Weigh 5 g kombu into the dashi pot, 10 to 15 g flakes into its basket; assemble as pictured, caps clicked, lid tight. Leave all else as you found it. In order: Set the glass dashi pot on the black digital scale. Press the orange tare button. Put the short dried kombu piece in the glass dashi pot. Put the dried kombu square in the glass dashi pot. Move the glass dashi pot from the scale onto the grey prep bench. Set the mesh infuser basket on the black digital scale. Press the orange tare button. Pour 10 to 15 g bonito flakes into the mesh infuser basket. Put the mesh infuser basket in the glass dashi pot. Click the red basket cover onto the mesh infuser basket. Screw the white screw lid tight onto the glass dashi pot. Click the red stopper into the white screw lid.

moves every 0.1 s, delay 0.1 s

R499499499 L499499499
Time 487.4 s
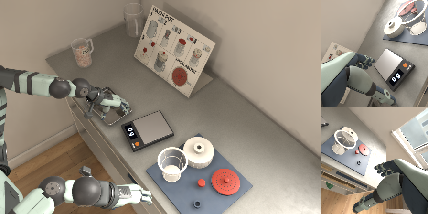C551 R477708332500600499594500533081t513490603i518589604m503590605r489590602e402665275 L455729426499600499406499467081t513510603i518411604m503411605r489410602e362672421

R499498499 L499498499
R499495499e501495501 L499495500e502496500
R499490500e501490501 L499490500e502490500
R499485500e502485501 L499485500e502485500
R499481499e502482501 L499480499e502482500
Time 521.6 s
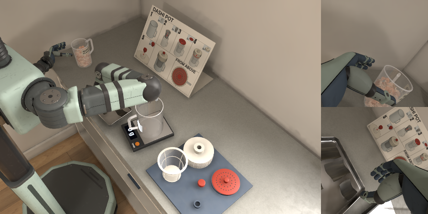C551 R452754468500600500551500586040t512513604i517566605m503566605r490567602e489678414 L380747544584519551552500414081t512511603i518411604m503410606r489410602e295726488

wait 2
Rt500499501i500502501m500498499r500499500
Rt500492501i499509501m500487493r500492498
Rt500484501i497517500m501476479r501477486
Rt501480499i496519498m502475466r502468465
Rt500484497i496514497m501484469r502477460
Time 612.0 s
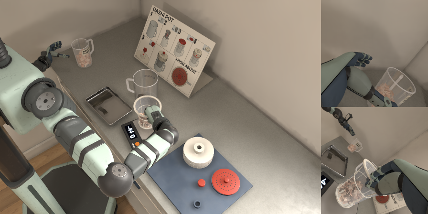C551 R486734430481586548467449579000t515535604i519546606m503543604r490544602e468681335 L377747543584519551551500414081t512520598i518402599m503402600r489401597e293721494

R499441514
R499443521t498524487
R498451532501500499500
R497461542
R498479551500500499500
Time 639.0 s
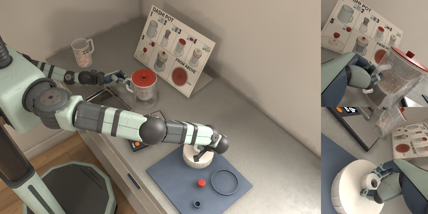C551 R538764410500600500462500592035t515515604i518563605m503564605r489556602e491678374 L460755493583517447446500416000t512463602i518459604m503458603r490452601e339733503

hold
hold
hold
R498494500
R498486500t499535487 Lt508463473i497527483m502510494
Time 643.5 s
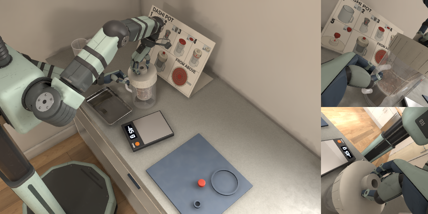C551 R479726485506600497421503439035t512516604i518562605m503564606r489557602e462648444 L460755493583517447447500416000t513463603i518458605m505462602r489455601e339733503

R499504498
R498503499
Rt506546476r501495498 Lt507464475i497529481
hold
hold
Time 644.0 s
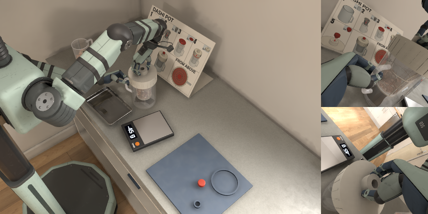C551 R479727485501600500421501439035t512516604i518562605m503564605r489557602e465650443 L460755493583517447446500416000t513463603i518459605m505462601r489455601e339733503

hold
hold
R499502497500509500500
R498502497500520500500
R498502498500532500500
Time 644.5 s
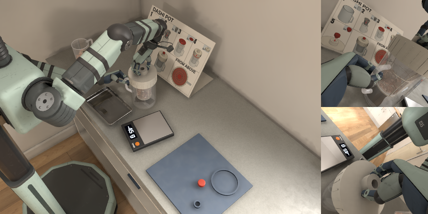C551 R479727485501600500418501443035t511515604i518561605m503564605r489557602e465649443 L460755493583517447447500416000t513463603i518459605m505462601r489455601e339733503

R498502498500541500500 Li497529480
R498502499500547500500
R497502500500548500500t508547476r501494499
R498502500500549500500
R498502501500548500500
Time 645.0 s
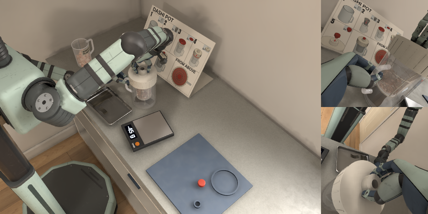C551 R478727485501600499401501511035t511515604i518561605m503564605r489557602e477646426 L460755493583517447447500415000t513463603i518459605m505462601r489455600e339733503

R499502501500548500500
R499503501500549500500t508547476r501496499
R499503502500549500500
R500503502500549500500 Lr502507496
R500503502500549500500 Lt507465476
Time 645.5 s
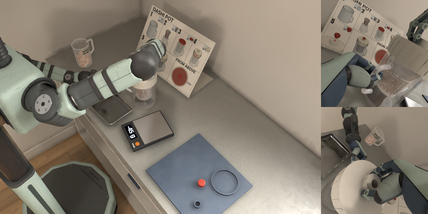C551 R477728486500600499444501583035t513515604i518561605m503563605r489556602e486644405 L460755493583517447447500415000t513462603i518459605m505462601r489455601e339733503

R500503502500549500500 Li497529480
R501503501500549500500r500498499
R501503501500548500500
R502503501500548500500e486491533 Lr500506497
R502503501500549500500m501483494r501496499
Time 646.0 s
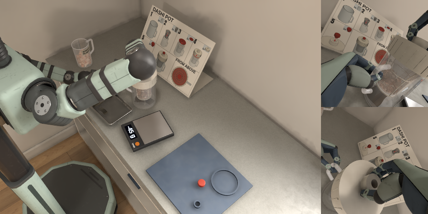C551 R477728487499600500528500596035t513515604i518561605m503563605r489556602e484640406 L460755493583517447447500415000t513463603i518459605m505462601r491455600e339733503

R503503501500549500500
R503502500499549499500
R503502500499548499500
R502503499500549499500e463503548
R502503498500549500500t505547476r501498500e456501545 Li497530480
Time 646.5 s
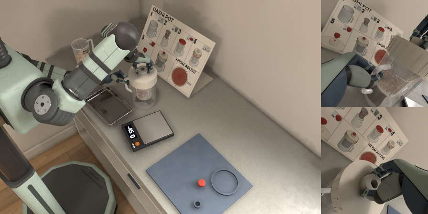C551 R478728488498600501591501541035t514515604i518561605m503563605r489555602e470637429 L460755493583517447446500416000t513463603i518459605m505462601r490455600e339733503

R502502498500549500500e452502541
R503502497500547499500e455508536
R502502497500545499500e463515531
R502502497500535500500e475517523
R502502497500524500500
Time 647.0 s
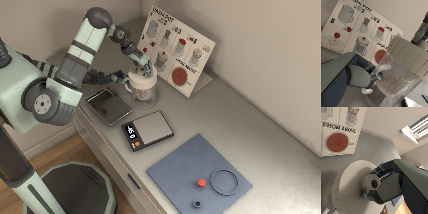C551 R479728487500600502591501458035t512515604i518561605m503563605r489556602e448638448 L460755493583517447446500416000t513463603i518458605m505462601r490455600e339733503

R501502497500513500500
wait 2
Rt505539485i499479494m500487497r500498499
Rt501514497i500493498m500495499r500499500
Rt500499500i500501500m501500500r500501500
R501502498m500501500
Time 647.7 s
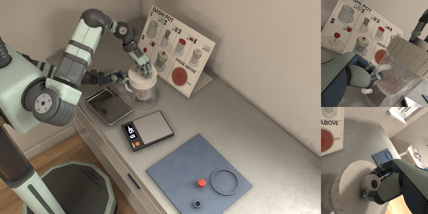C551 R480728487500600501579501439036t512513604i518561605m503563605r489556602e445642452 L460755493583517447446500416000t513463603i518458605m505462601r490455600e339733503

Rt500501500r500502500
Rt500501500i500501500m500502500
Rt500500499i500504500m500505500r500503500
Rt501496499i500509500m500509500r500508500
Rt501493499i499514500m501514500r500513500
Rt501493500i499517500m501516500r500513500
Rt500497501i499515500m501514500
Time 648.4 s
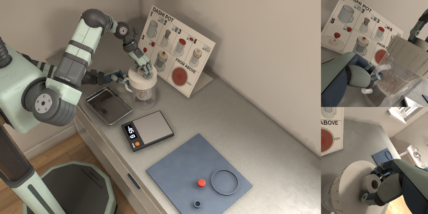C551 R480728487500600501579501439049t512507604i518568605m503570604r489565602e445642452 L460755493583517447446500416000t513463603i518458605m505462601r490455600e339733503

Rt500501501i500510499m500510500 Lt508465477i497531479
Ri500501500
Ri500494501m500505501
Ri500491501m500503501 Lt507465476
Rm500501501
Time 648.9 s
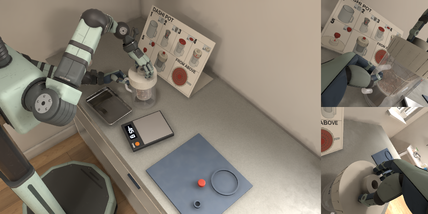C551 R480728487500600501579500439063t512505604i517580605m504582604r489573602e445642452 L460755493583517447446500416000t513463603i518458605m505462601r490455600e339733503

Ri501496500
Ri501497500m500500501
Rm500499501
Rm499498501
hold
Ri500501500m499497501
Lt508465476
Rm500496501
hold
Rm500495501
Li497531478
hold
Rm500495500
Rm499494500
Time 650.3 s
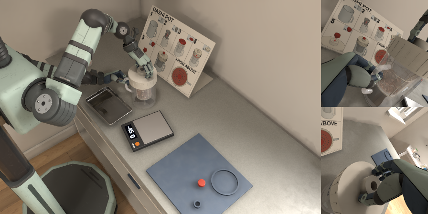C551 R480728487501600501579500439057t512506604i518573605m503578605r489573602e445642452 L460755493583517447447500416000t513463603i518459605m505462601r490455600e339733503

hold
hold
Rm500494500
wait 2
R498499500500498501500
R498497500500495501500m500495500
R498497500501486500500m500497500
R499498499501476500500m500502500
R499499499500464500500
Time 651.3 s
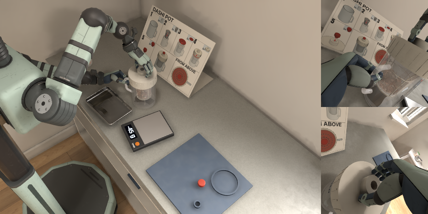C551 R480728487500600501585500447054t512506604i518573605m503572605r489573602e445640450 L460755493583517447446500416000t513463603i518459605m505462601r490455600e339733503

R499499500500454500500m500501500
R498499500501450500500
R497499500501449500500m500498500
R497499500501449500500
R498499499500449499500
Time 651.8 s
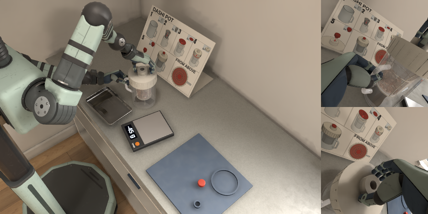C551 R479728488499600501597501525055t512506605i518573605m503574605r489573602e452627438 L460755493583517447447500415000t513463603i518459605m505462601r490455600e339733503

R498500498500449499500
R498500498500449500500
R499499498501449500500
R500499498501449500500
R500500497500448500500
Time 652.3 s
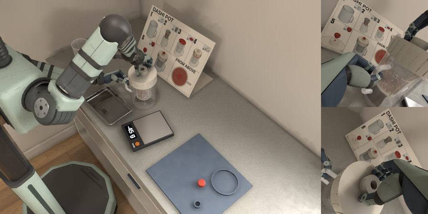C551 R477728487499600500537501593054t512506605i518573605m503573605r489573602e469625417 L460755493583517447447500415000t513463603i518459605m505462601r490455600e339733503

R500500497500448500500
R500500497500448500500
R500500497500449499500
R499500497500449499500
R500500496500449500500
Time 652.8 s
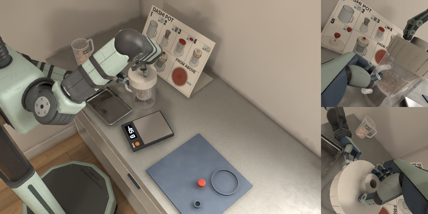C551 R477727486500600500446500584054t512506605i518573605m503573605r489573602e476634415 L460755493583517447447500415000t513463603i518459605m505462601r490455600e339733503

R500500496499449500500
R500499497499449499500
R500499498499449499500
R501500498499450500500
R501500498499452500500
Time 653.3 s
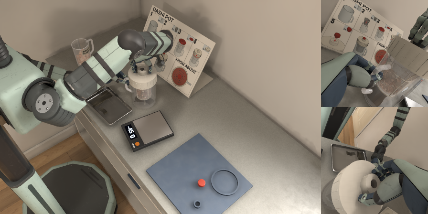C551 R478727485501600500400501506054t512506605i518573605m503573605r489573602e474646430 L460755493583517447447500415000t513463603i518459605m505462601r490455600e339733503

R500499498500457500500e486521525
R500499498500468500500
R500499498500479500500 Li496531478
R500500498499490499500
hold
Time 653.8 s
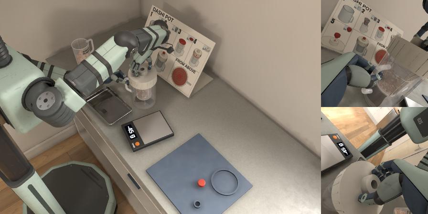C551 R479727485501600500419501441054t512506605i518573605m503573605r489573602e469655441 L460755493583517447447500416000t513463603i518459605m505462601r490455600e339733503

R499499498500500500500
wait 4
R499500498
hold
R499499498
hold
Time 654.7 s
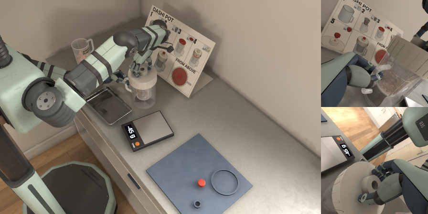C551 R479728485501600500421501439054t512506605i518573605m503573605r489573602e468655442 L460755493583517447447500416000t513463603i518459605m505462601r490455600e339733503

hold
Rt500503500i500497500m500496500r501496500
Rt500505500i500495500m500495500r501495500
Rm500495500r500495500
Rt500505500i500495500m500495500r500495500
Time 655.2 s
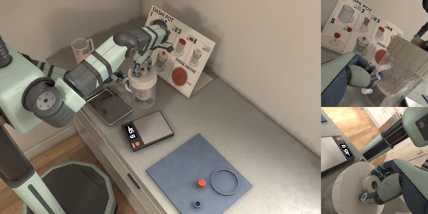C551 R479728485501600500421501439048t512509605i518569605m503569605r490570602e468655442 L460755493583517447447500416000t513463603i518459605m505462601r490455600e339733503

Rt500504500i500495500m500495500r500495500
Rt500504500i500495500m500495500r500495500
Rt500504500i500495500m500499500r500495500
Rt500499500i500495500r500495500
Ri500495500r500495500
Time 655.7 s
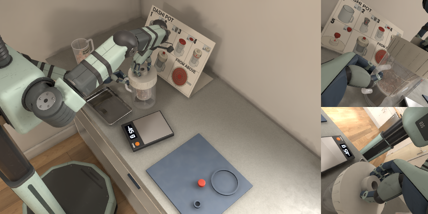C551 R479728485501600500421501439038t513513605i518562605m503565606r490562602e468655442 L460755493583517447447500416000t513463603i518459605m505462601r490455600e339733503

Rt500509499i499496499m500497499r500496500
Rt502529493i499485496m501491498
Rt505544482i499476491m501486496r500493498
Rt506547477i499472489m501484495r501491497
Rt505547476i498472488m500482494 Lt509465475i496531477r500505497
Ri498472488m501481494
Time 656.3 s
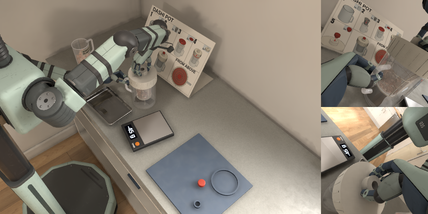C551 R479728485501600500421501439033t513516604i519559605m503564605r489559602e468655442 L460755493583517447446500416000t513463603i518459605m505462601r490455600e339733503

Rt505547475
Ri496475489 Lr501505498
hold
R498500500 Li496531477
R497502501 L500499498t509465476
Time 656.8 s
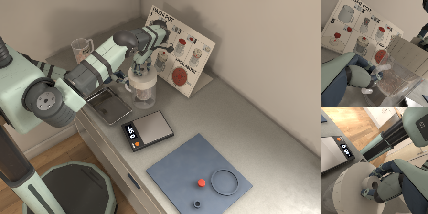C551 R479728485501600500421501439032t513516605i517558605m504563605r489559602e468655442 L460755493583517447447500415000t513462603i518459605m505462601r490455600e339733503

R497503502501504501500
R497504502501511501500
R497504501500522501500
R497504500500534501500 Lr500506497
R496504501501542501500
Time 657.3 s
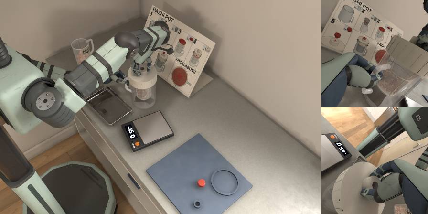C551 R479728485501600500412501452032t514516605i517558605m504563605r489558602e470654440 L460755493583517447447500415000t513462603i518459605m505462601r490455600e339733503

R496504502501545500500
R497504502500546500500
R497505502500547501500t503547475i500473489
R498505503501547501500
R498504503501547501500
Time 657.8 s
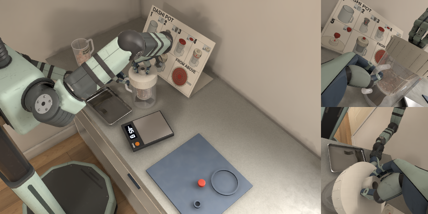C551 R477728485501600500404501529032t514516605i517558605m504563605r489558602e476643426 L460755493583517447447500415000t513462603i518459605m505462601r489455600e339733503

R499505503500546501500
R499505503500546500500e503487478 L499500500
R500504503500547500500
R501504502501547500500
R502504502501547500500
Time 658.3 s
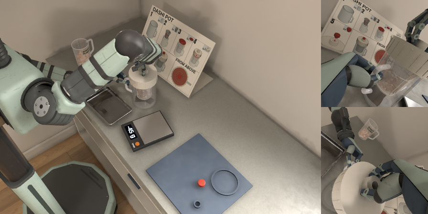C551 R476728487500600500458501591031t514516605i519557605m504563605r489558602e477633414 L460755493583517447447500415000t513462603i518459605m505462601r489455600e339733503

R502504502500547500500
R503504501500547500500t502547475i498475490
R503504500500547500500
R504504499500547500500
R505504498500547499500i503473488m500484494r502491498
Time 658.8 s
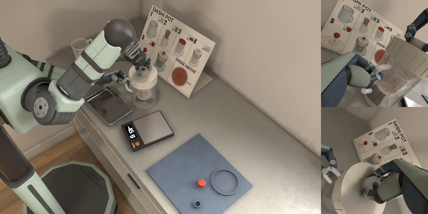C551 R477728488499600500539500592031t513516604i514558605m504562605r488559602e469626419 L460755493583517447446500416000t513463603i518459605m505462601r489455600e339733502

R504504497500547499500
R504504496500547499500
R503504495500548500500i498477490m500483494
R503504495499548500500
R502504495499546500500i496479492
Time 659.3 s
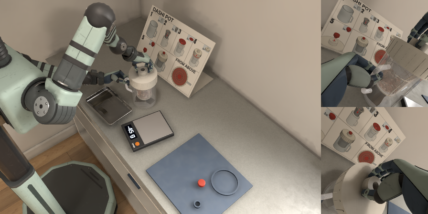C551 R478728489500600501595500532030t512516604i520555604m504563605r489560602e453627437 L460755493583517447446500416000t513463603i518459605m505462601r489455600e339733502

R501504495499545500500
R500505494500539500500 Lt508465476i496532477r502506497
R500505494500528500500i501477490r502488496
R499505495499517501500
hold
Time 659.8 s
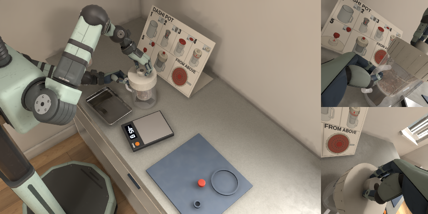C551 R480728488501600501593500463030t510517604i515556605m502563605r488560603e446637449 L460755493583517447446500416000t513462603i518459605m505462601r489455601e339733502

hold
hold
Rt503527492i501488496m500491497r502494499
Rt500501500i500500501m500499500r500499500
Rt500499500i499501500m500501500r500501500
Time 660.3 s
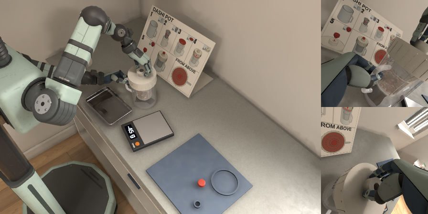C551 R480728488500600501590500457030t510516604i517555604m503563605r488560602e446638450 L460755493583517447446500416000t513462603i518459605m505462601r490455601e339733502

Ri499501500
Ri499501499m500501500r500501500
R498504497t500501500i499501500m500502500r500502500
Rt500497499i499506500m500506500r500505500
Rt501494500i500511501m500510501r501508500
Rt502492500i500517501m501515501r501510500
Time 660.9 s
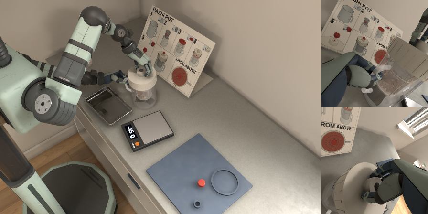C551 R479729488500600500590500457036t510513604i516557604m503565605r488564602e446638450 L460755493583517447446500416000t513463603i518459605m505462601r490455601e339733502

Ri501519500m501516500r501508500
Rt502497500i501512499m501513499r501504500
Ri501504500m500511499r500501500
Rt501500500i500497501m500506500
Ri500495501m500501501
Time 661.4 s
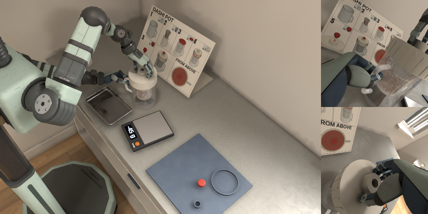C551 R479729488500600500590500457062t512505604i517578604m504582604r490574602e446639450 L460755493583517447446500416000t513463603i518459605m505462601r490455600e339733503

R500499498t500501500m500494501
R500497499500499500500m500491501
R499497499500493500500t500503500i500499500m500497500
R499497499501484500500t501517499i500491500m500497500
R499498499501473500500t502528496i500484499m500495500
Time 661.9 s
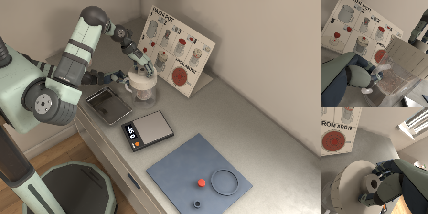C551 R479729488500600500592500461057t513506604i517573605m504578605r489574602e446638449 L460755493583517447446500416000t513463603i518459605m505462601r490455600e339733503

R498499500500463500500t500496500i500501500m500496500e513483481
R499499499500457499500t499500500i500499500m500499500r500499500
R500500499500453499500t499509499i500494499m500498500r500495500
R499500499500452500500t499495500i500503500m500497500r500498500
R499499498500452500500t498490500i500508500m500498500r500501500
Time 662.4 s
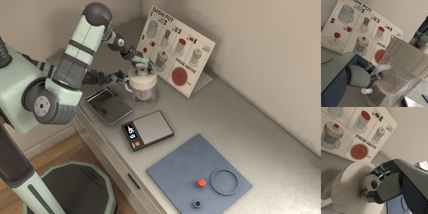C551 R478729488500600500596500527043t514514604i517565605m504575605r489572602e452628438 L460755493583517447447500416000t513463603i518459605m505462601r490455600e339733503

R500500497500455500500t496487500
R499500498501458500500t498493500
R499499499501465500500t500499500
R499499499501476500500t500502500
R499499500500486500500
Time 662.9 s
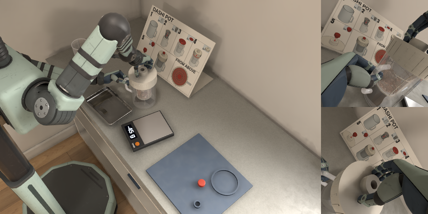C551 R478729488500600500549500587056t512504605i518572605m504572605r489573602e467626421 L460755493583517447447500415000t513463603i518459605m505462601r490456600e339733503

hold
hold
hold
Rt500503500i500496500m500497500r500497500
Rt500505500i500495500m500495500r500495500
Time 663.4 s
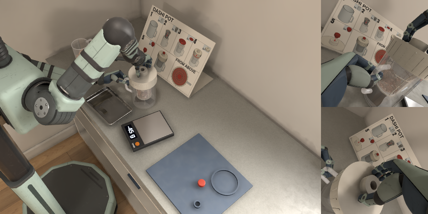C551 R477728488500600500538500592054t512506605i518572605m504572605r489573602e469626418 L460755493583517447447500415000t513463603i518459605m505462601r490456600e339733503

Ri500495500
Rt500505500i500495500m500495500r500495500
Rt500504500i500495500m500495500r500495500
Rt500499500i500495500m499495500r500495500
Ri500495500m499495500r500494500
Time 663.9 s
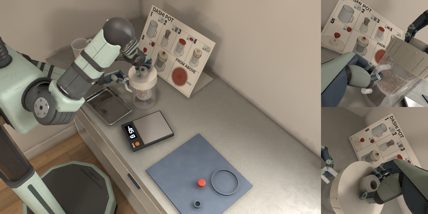C551 R477728488500600500538500592042t513510605i517564605m504565605r489565603e469626418 L460755493583517447447500415000t513462603i518459605m505462601r490456600e339733503

Ri500495500m500495500r500494500
Ri500495500m501500500r500494500
Rt501509499i500496499m500497499r500495500
Rt502530494i500486496m500492497
Rt504545483i499476491m500486495
